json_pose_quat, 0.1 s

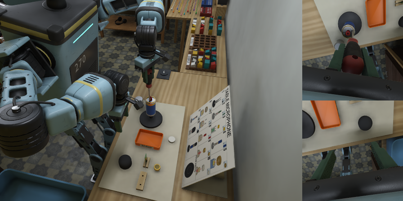R 335 -219 252, 0 -1 -100, 3 -100 1, 74. L 391 -8 322, 1 1 -100, -45 -89 -1, 31. Base. Camera 582 -688 889, -18 68 -71, 97 24 -2
{"right": {"position": [0.335, -0.219, 0.252], "rotation": [0.006, 1.000, 0.014, -0.001], "gripper": 0.074}, "left": {"position": [0.391, -0.008, 0.322], "rotation": [0.005, -0.973, 0.231, -0.004], "gripper": 0.031}, "base": [0.000, 0.000, 0.000]}

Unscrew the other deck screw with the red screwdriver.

{"right": {"position": [0.335, -0.220, 0.252]}, "left": {"position": [0.392, -0.008, 0.320], "rotation": [-0.002, -1.000, -0.007, -0.007], "gripper": 0.000}}
